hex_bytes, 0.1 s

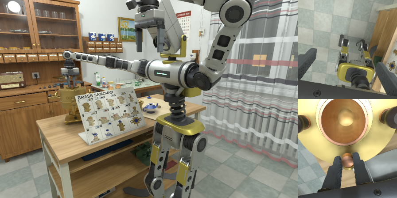R -543 236 1216, 0 100 0, 86 0 51, 21. L 1 -4 657, 0 100 0, -61 0 79, 110. Base. Camera 524, 0 27 96, 100 1 0

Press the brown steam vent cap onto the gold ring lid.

8017F4813800800800FFF800800800800800800000800800800
